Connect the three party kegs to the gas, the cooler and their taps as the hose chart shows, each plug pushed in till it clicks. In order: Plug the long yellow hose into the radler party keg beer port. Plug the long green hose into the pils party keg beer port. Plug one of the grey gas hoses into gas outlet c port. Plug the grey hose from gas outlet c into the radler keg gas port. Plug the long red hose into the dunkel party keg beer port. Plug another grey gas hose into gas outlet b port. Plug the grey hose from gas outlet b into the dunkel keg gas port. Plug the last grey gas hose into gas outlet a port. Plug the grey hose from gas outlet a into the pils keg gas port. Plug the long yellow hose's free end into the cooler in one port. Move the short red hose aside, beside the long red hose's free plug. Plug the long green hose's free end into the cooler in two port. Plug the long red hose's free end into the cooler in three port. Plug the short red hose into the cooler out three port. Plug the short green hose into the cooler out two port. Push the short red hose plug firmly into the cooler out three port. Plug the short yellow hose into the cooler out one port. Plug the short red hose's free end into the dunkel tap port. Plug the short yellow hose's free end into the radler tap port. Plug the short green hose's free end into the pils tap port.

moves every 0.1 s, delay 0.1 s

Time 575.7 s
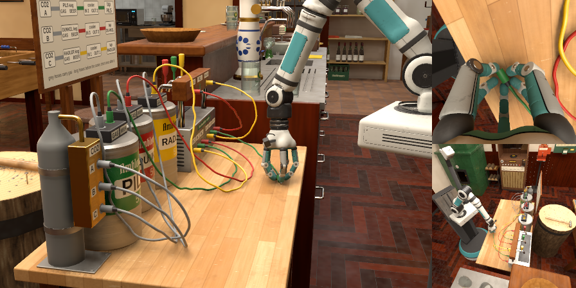C516 R551630631502599483490517598027t500473647i518494645m511515645r489515645l482494645e593477626

Rl501500500
hold
R501503502501500500500t500507498m499499499l499500500
R502503503495500499500t500506498i501500501m499500500r500499500l498499500
R501503504488500498500i502499501m500501500r500500501l498499501
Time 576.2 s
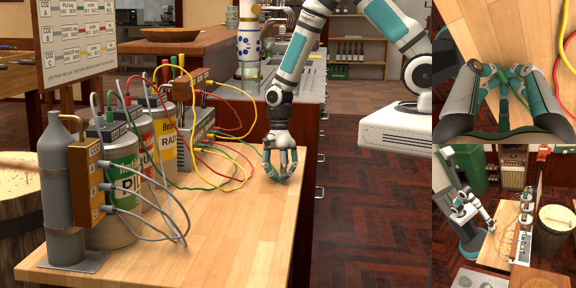C516 R551630632502598482490518598026t500473647i517495644m511515645r490515644l484495644e593477626

R501502505484500498500t500505499r499501501l498499501
R501500504483500499500t500503499i502499501m501502501l498499501
R501500503483500499500r500503501
R501500503482500499500
R501500503482500498500i501500500
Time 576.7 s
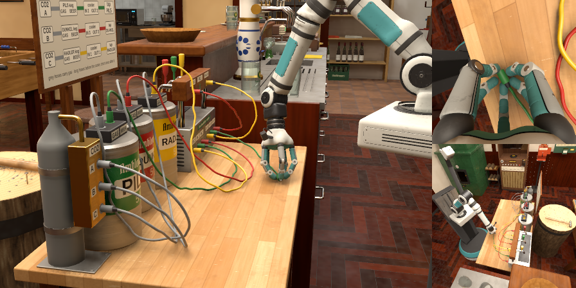C516 R551630633505590456491544589025t500475647i519494645m511515644r489514644l482494645e591484637

R501501503482500498500
R501501503482500499500l499500500
R501502503483500499500
R501502501489500499500
Rt500503499m501503501
